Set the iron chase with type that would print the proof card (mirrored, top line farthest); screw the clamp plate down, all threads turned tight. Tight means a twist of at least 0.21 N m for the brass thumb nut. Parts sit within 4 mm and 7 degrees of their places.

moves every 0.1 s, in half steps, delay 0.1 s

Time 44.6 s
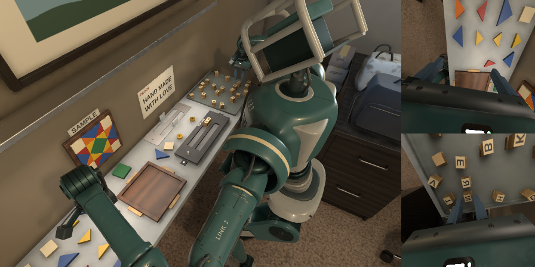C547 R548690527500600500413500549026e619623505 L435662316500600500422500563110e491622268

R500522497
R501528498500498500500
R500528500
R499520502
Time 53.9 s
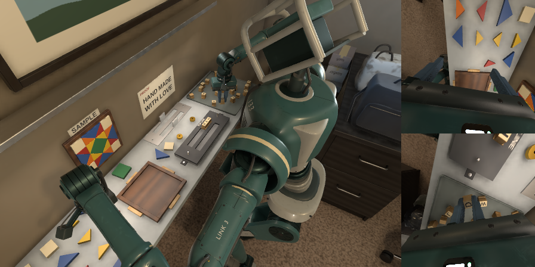C547 R522687479500600500401500486017e586613513 L435662316500600500422500563110e491622268

R452492420497538495500e398478484
R449502415497538495500e395486479
R449504415497538495500e394492470
R449506415498538493500e398494463
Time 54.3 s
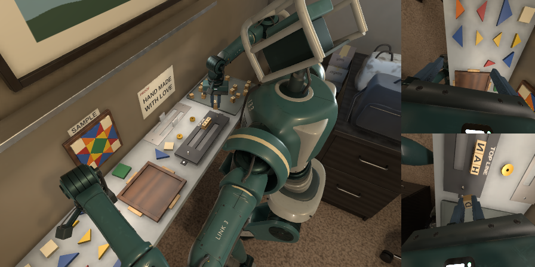C547 R513684463505600498401505512017e566608510 L435662316499600500422500563110e491622268

R449506415498538493500e401496455
R454506419498536493500e412498452
R459502425500532494500e427500456
R472502447500522497500e452504470
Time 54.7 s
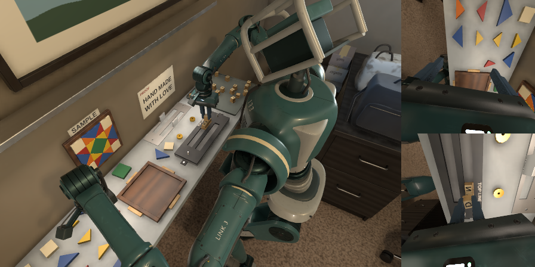C547 R502685445510599495409511539017e545607500 L435662316500600500422500563110e491622268

R483500470498512499500e473500479
R492500488e489500491
hold
hold
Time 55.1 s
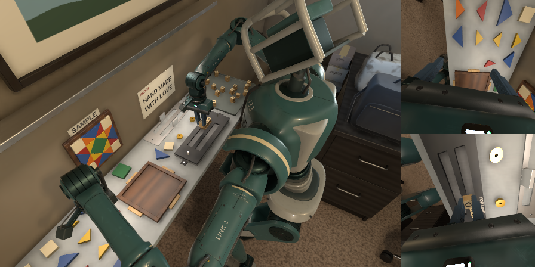C547 R498685437511599494414513549017e537607495 L435662316500600500422500563110e491622268

hold
hold
R502514501503500500500
R500528503
R500532503
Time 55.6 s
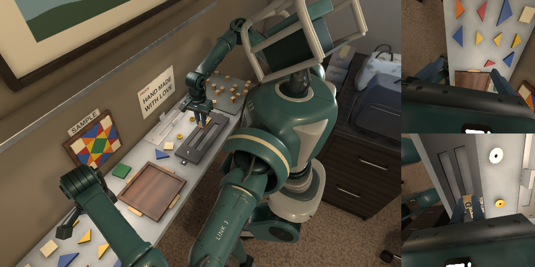C547 R498686437511599494414512549017e537608495 L435662316500600500422500563110e491622268

R502526501
R502518501
R499510502
R497506503
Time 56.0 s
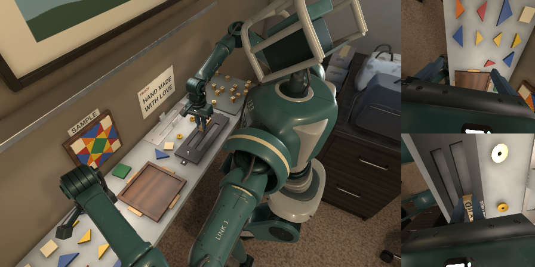C547 R498692438511599495414512549017e536611495 L435662316500600500422500563110e491622268

R497504503
R497504503503500505500
R500506503508500512500
R502510504508500515500
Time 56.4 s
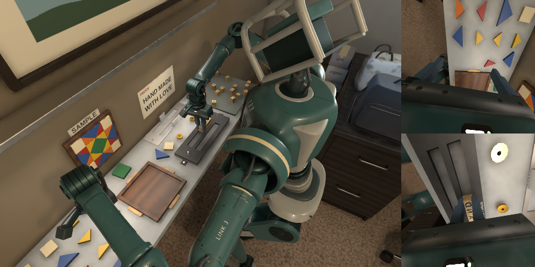C547 R498693438509600496413509549017e536611495 L435662316500600500422500563110e491622268

R502510504507500514500
R502504501505500510500
R502502501
hold
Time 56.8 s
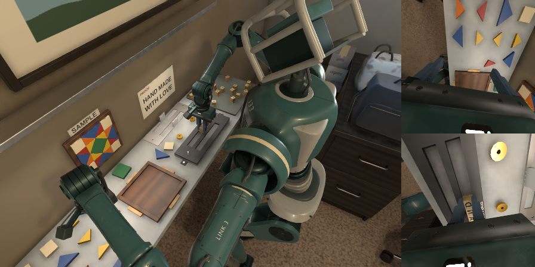C547 R498694439501600501413500549017e536610495 L435662316500600500422500563110e491622268

hold
R499502502500500500510
R499502502500500500509
hold
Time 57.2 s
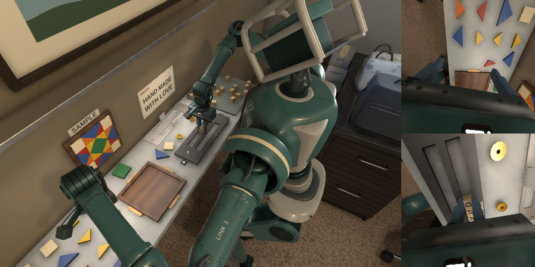C547 R498694439500600501413500549022e536610495 L435662316500600500422500563110e491622268

hold
R501488498
R503468500
R510458513500510500500
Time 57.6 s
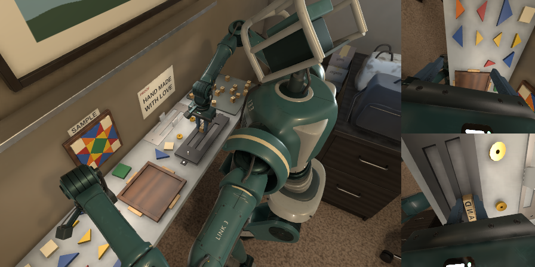C547 R498692439500600501413500549026e537608496 L435662316500600500422500563110e491622268

R527462536500526500500
R546474566500544500500e577478545
R566488593500558500500e608488555
R577496607500566500500e632502558
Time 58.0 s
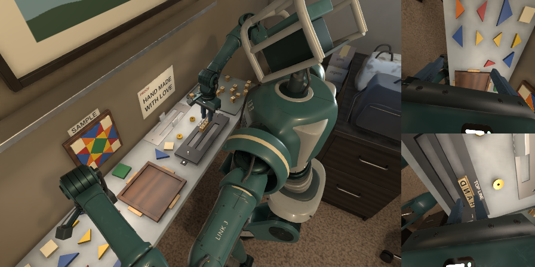C547 R507686451500600501431499573026e553604504 L435662316500600500422500563110e491622268

R581502614500570500500e649516551
R582502617500572500500e659526536
R583504615500572500500e665544519
R583504615500572500500e662556501
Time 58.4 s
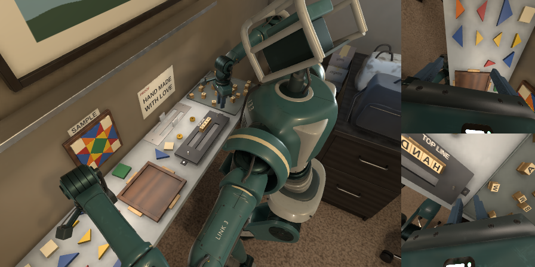C547 R523686473500600500471500596026e578608512 L435662316500600500422500563110e491622268

R585506619501572498500e653560483
R578510609501566498500
R564514589501554498500
R545514565501538498500
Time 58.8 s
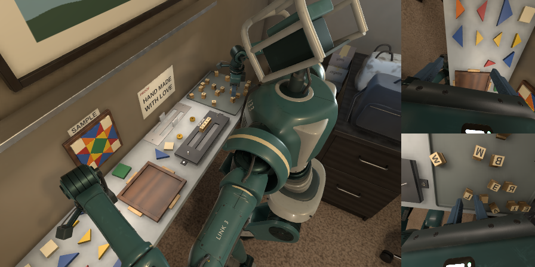C547 R541688497499600499524501597026e614621507 L435662316500600500422500563110e491622268

R529510540501524498500
R514506520501512498500
R505504510501506498500
hold
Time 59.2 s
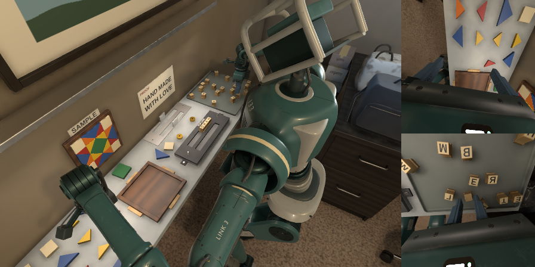C547 R545690503500600500536500593026e619623505 L435662316500600500422500563110e491622268

hold
hold
hold
R500510497
R500520497
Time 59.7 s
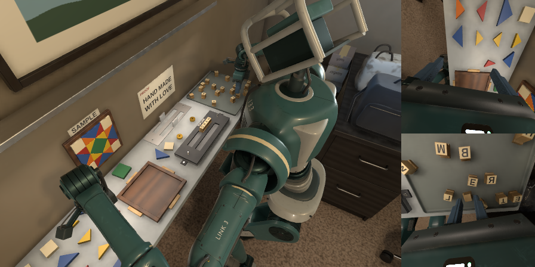C547 R545690503500600500536500593026e618623506 L435662316500600500422500563110e491622268

R500528500
R500528500
R500522500
R500512500502498501483
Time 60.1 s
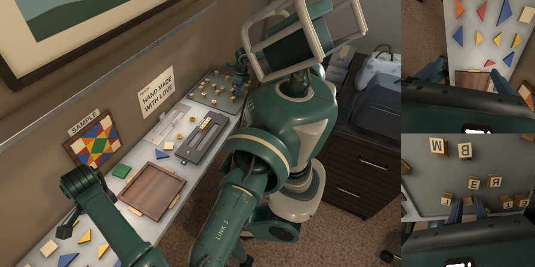C547 R545696503501600500536500593026e617623506 L435662316500600500422500563110e491622268

R500506500
hold
hold
R500498500
R500490500
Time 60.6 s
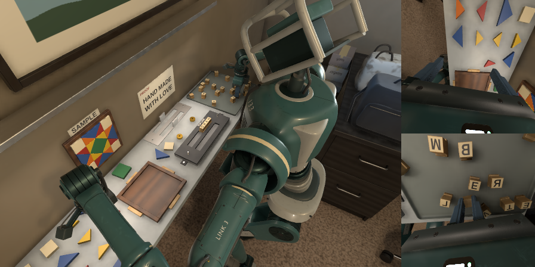C547 R545696503500600501535499594017e617623506 L435662316500600500422500563110e491622268

R500478500
R500464500
R498454496498498499500
R486452480498486499500
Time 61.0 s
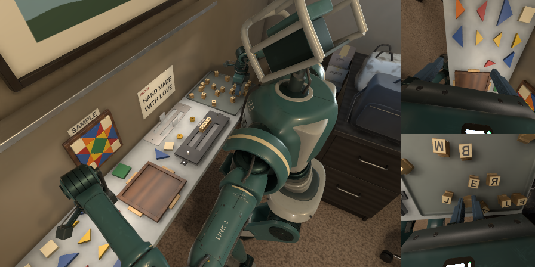C547 R545692503500600501535499594017e619624505 L435662316500600500422500563110e491622268

R470456458498470499500
R449472430498454496500
R433490409497444495500
R425500400495442496500
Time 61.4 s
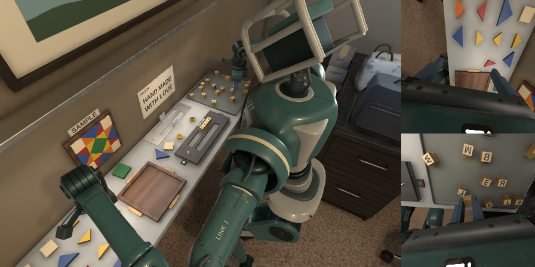C547 R537683492502600500510500599017e604618511 L435662316499600500422500563110e491622268

R425504397494442498500e365460516
R425506394493440496500e357462504
R425506397494440498500e354474489
R425506397493442499500e360486476
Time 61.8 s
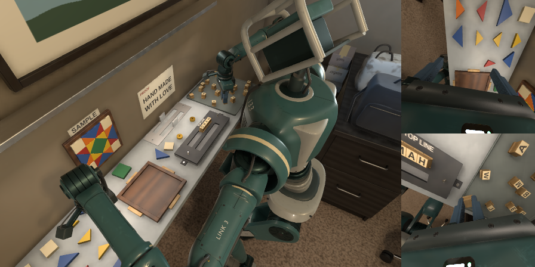C547 R523684472505600498472503596017e581612513 L435662316499600500422500563110e491622268

R424504395490442499500e365496464
R425504397491442498500e373498452
R427504398493442499500
R437502410492450501500
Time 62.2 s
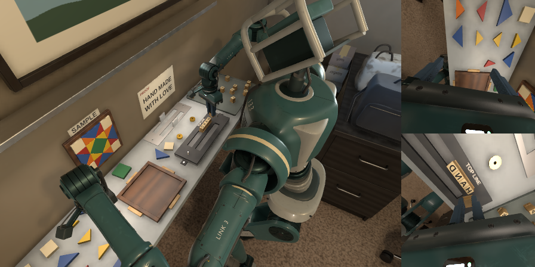C547 R507685451509600496434509575017e552610505 L435662316499600500422500563110e491622268

R451502424492460501500
R466502450494474500500
R481500470497486500500
R492500488
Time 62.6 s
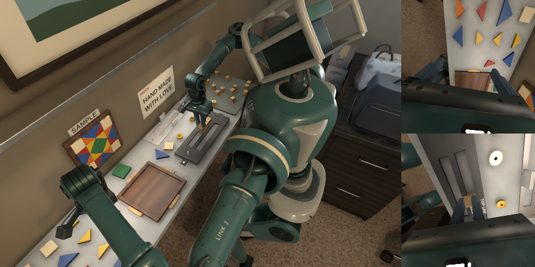C547 R497685435511599494415512551017e535612495 L435662316500600500422500563110e491622268

R497500497
R497500500
hold
R500500500
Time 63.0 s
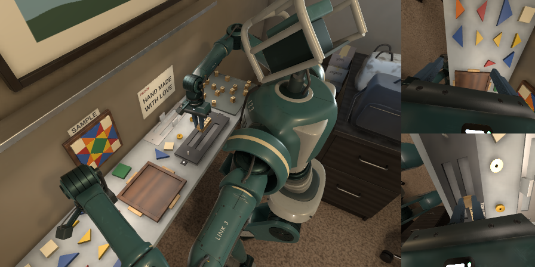C547 R495685433511599494414512549017e534612494 L435662316500600500422500563110e491622268

hold
hold
R500514500
R500528500503500500500
R500530500
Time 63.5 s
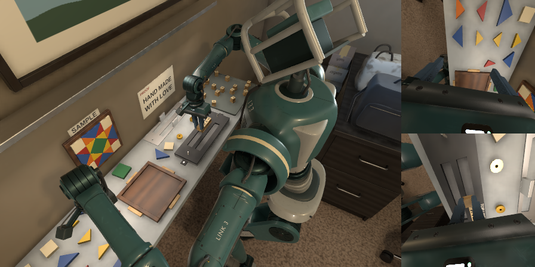C547 R495687433511599494414512549017e534613493 L435662316500600500422500563110e491622268

R502526501
R502518501
R499512502
R496506502
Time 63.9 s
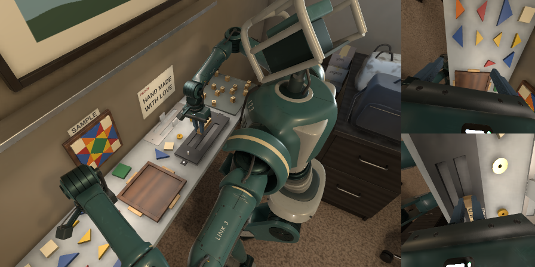C547 R495692433511599495414512549017e532616493 L435662316500600500422500563110e491622268

R496504502
R499504504503500505500
R503506503507500511500
R503508503508500515500
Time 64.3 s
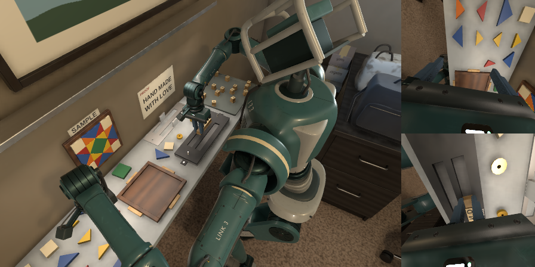C547 R495693434509600497413509549017e532616493 L435662316500600500422500563110e491622268

R503508503507500514500
R502506501503500508500
hold
hold
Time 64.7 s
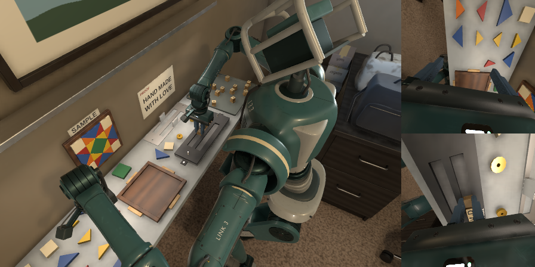C547 R496694434501600501413500549017e533615493 L435662316500600500422500563110e491622268

R500500500500500500510
R500500500500500500509
hold
hold
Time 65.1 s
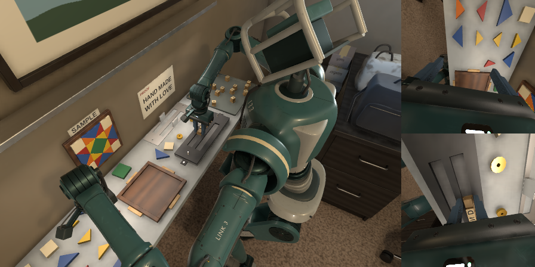C547 R496694434501600501413500549026e533615493 L435662316500600500422500563110e491622268

R500498500
R500480500e501482498
R503462503500504500500
R507460516500528500500
R511470536500556500500
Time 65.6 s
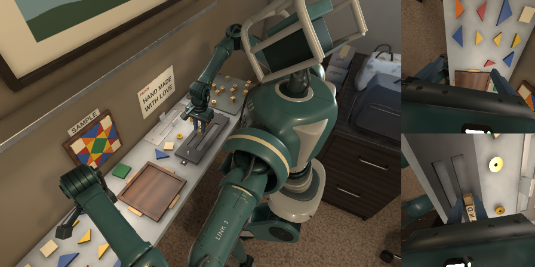C547 R496690434500600501414500550026e534612493 L435662316500600500422500563110e491622268

R518480560502580501500
R523490575502596501500
R525498582499602502500e572494543
R525500585499604502500e575494538
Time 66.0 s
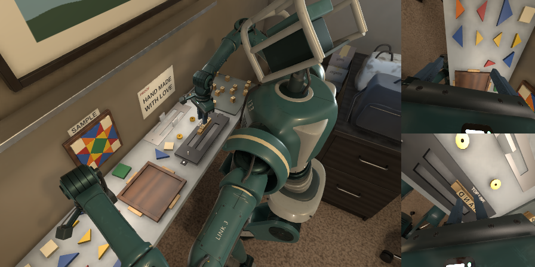C547 R499686445500600501452499588026e544609501 L435662316500600500422500563110e491622268

R527502583500604500500
R527502583500604500500
R525502585500604500500
R525502585502604501500e570504520
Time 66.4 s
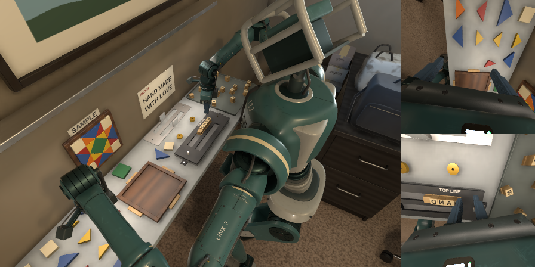C547 R505686463500600500528500596026e561609508 L435662316500600500422500563110e491622268

R525502582502604501500e568502516
R525500582500604500500e562504511
R525502582500604500500
R525504582500604500500
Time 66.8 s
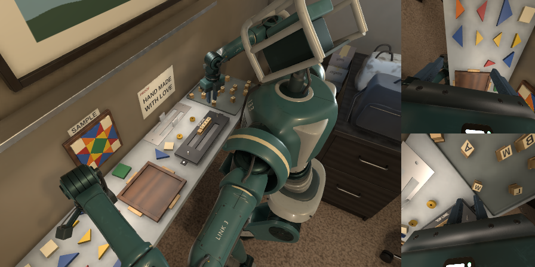C547 R511686481500600500587500549026e575611512 L435662316500600500422500563110e491622268

R527508583500604500500
R526508580500600500500
R521510571500588500500e537504500
R516512555500572500500
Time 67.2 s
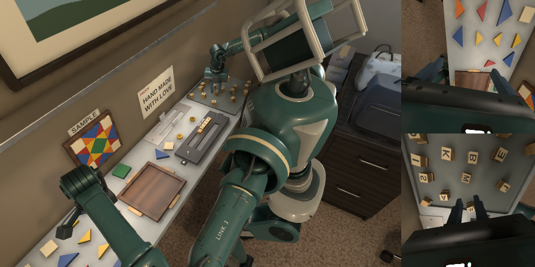C547 R516688498500600500597500475026e587614513 L435662316500600500422500563110e491622268

R510508537502548501500
R506506521502528501500
R503502508500512500500
hold
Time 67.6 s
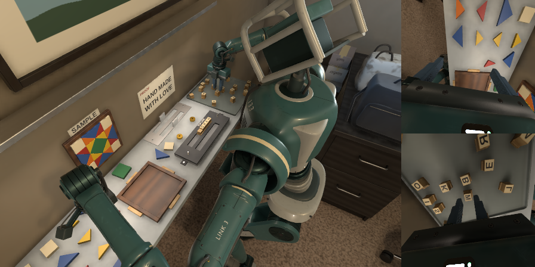C547 R519690507500600500579500439026e591615513 L435662316500600500422500563110e491622268

R500500500500500500500
hold
hold
R500510500500502500500
R500520500
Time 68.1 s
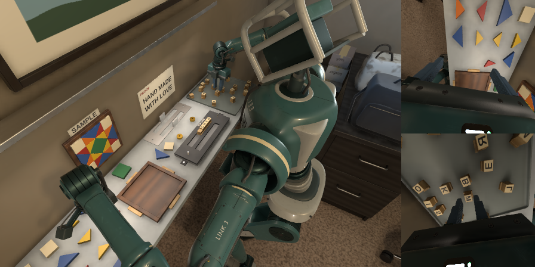C547 R519690507500600500578500438026e591615513 L435662316500600500422500563110e491622268

R500528500
R502528501
R502522501
R500512500500500500483
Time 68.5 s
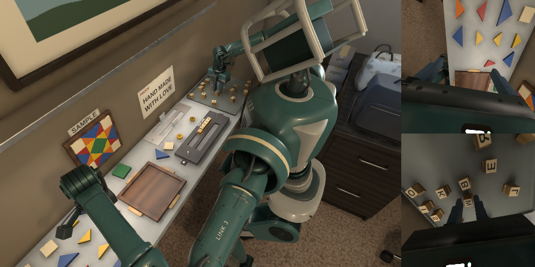C547 R519695508500600500578500438026e590616513 L435662316500600500422500563110e491622268

R500506500
hold
R500502500
R500500500
R500492500
R500478500
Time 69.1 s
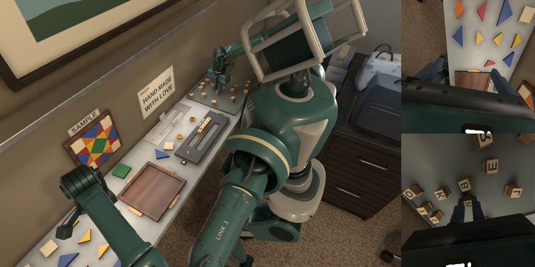C547 R519696508500600500578500438017e590617513 L435662316500600500422500563110e491622268

R500462500
R500454497500496500500
R496454486501474498500
R490462468500448497500
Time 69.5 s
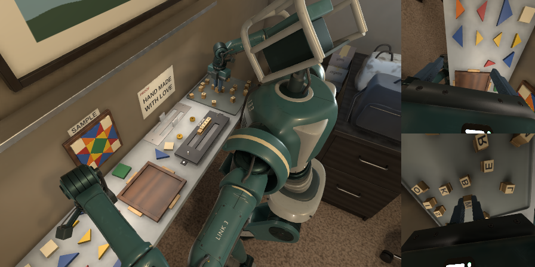C547 R519689507499600500579500438017e591615513 L435662316500600500422500563110e491622268

R483472443498422496500e469482500
R475486424497406497500e456480499
R472496413497398497500e446484499
R472500410495394496500e437488497
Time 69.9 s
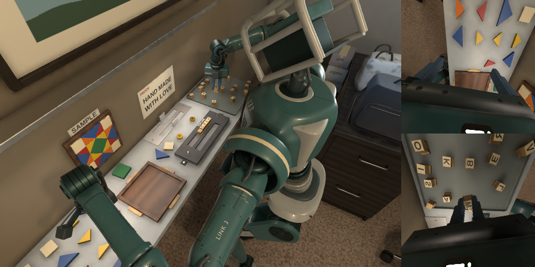C547 R516683496502600499599498487017e586612513 L435662316500600500422500563110e491622268

R473504409494392498500e433490493
R473504409493394499500
R473504409493394499500
R472504410493394499500
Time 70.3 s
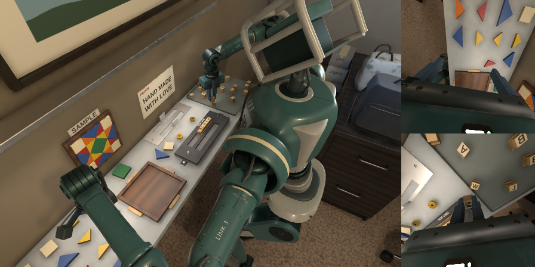C547 R510684477504600498579498561017e572610511 L435662316500600500422500563110e491622268

R472504410490394499500e423498476
R472504410490394499500
R472504410492394501500
R472504410490394502500
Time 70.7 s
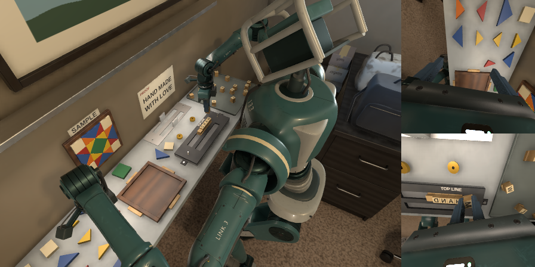C547 R503685455508600497502503600017e550610504 L435662316500600500422500563110e491622268

R472504410487394502500
R470502412487398502500e428510452
R473502424489410501500e438508455
R477500441492428501500
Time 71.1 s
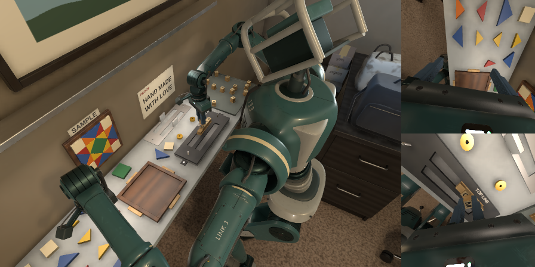C547 R497685439510599495439510578017e538612497 L435662316500600500422500563110e491622268

R483500462493454502500
R488500477496478502500
R493500489499492502500
R498500496
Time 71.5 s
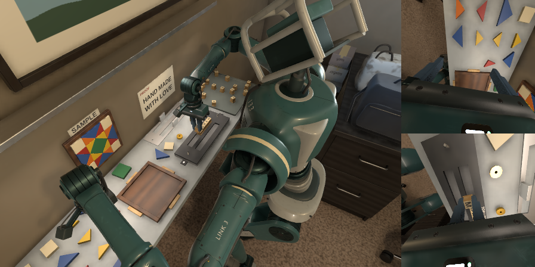C547 R493685429511599494414512550017e531614491 L435662316500600500422500563110e491622268

R500500500500500500500
R500500500
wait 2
R500514500
R502528501
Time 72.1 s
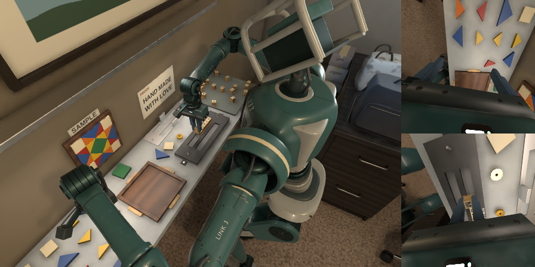C547 R493685429511599494414512549017e530614491 L435662316500600500422500563110e491622268

R500532503
R500526503
R502518501
R500510500
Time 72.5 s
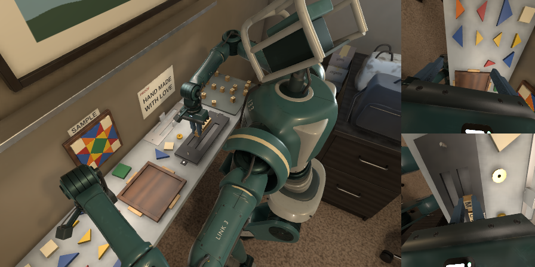C547 R493692429511599494414512549017e530617491 L435662316500600500422500563110e491622268

R497506503
R496504505
R499506504503500505500
R502508501508500512500
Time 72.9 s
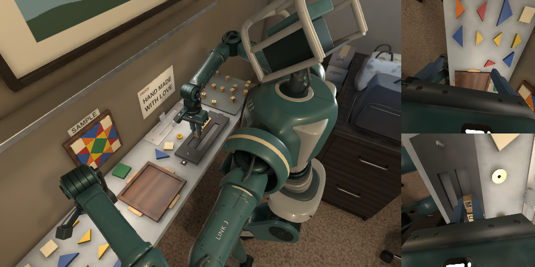C547 R493693430511599494414512549017e530618491 L435662316500600500422500563110e491622268

R503508503508500515500
R503508503507500514500
R502504501503500508500
R502504501
